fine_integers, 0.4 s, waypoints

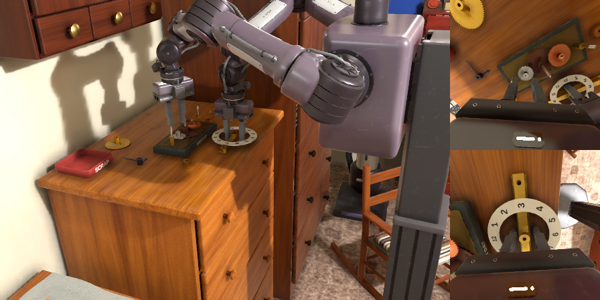R 447 -94 12, 0 0 -100, -100 -8 0, 36. L 586 12 91, 0 0 -100, -51 -86 0, 28. Base. Camera -125 1020 574, 43 -79 -43, -89 -46 -4
44679,-9422,1205,-23104,21269,28,3584,58602,1154,9108,30291,-8295,41,2813,0,0,0

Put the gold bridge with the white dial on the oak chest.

44805,-9426,3747,-23091,21273,50,3581,58648,1126,7332,30295,-8296,36,2813,0,11,-1
